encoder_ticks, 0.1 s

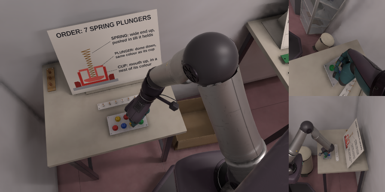R joints -37 39 -8 112 -124 -47 31, 341 275 35, 13 0 -99, -65 75 -9, 0, tips 18 37 107, 19 51 108, 7 43 71, -10 41 63, -21 40 57. Torso joints 648. Base. Camera -7 271 898, 47 -3 -88, -10 -100 -2
1628,2488,1958,3322,642,1516,2406,0,18,37,107,19,51,108,7,43,71,-10,41,63,-21,40,57,648,0,0,2048

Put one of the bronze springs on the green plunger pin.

1628,2494,1959,3319,645,1518,2404,0,18,39,106,19,50,107,7,43,70,-10,41,63,-21,40,57,648,0,0,2048
